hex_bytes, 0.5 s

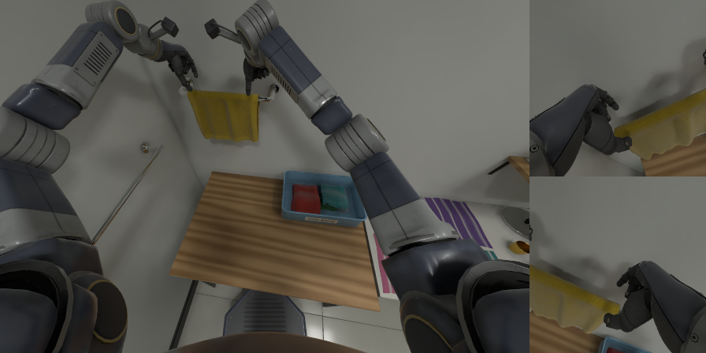R -46 273 595, -18 96 20, 17 -17 97, 36, tips 14 12 124, 15 82 125, 6 43 74, -10 40 66, -21 39 59. L -245 273 624, 23 96 15, -10 17 -98, 36, tips 15 -12 125, 15 -82 125, 7 -43 74, -10 -40 66, -21 -39 60. Base. Head 0 52. Camera 884, 0 79 61, 100 0 0

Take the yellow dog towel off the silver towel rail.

7F380586E800800800A417FF8108008008008008008008008008008008008008007DC7F08717E28067F8B5D7FD7A67F37FF8597F38008007E58008007F17F98017EF800800800800800
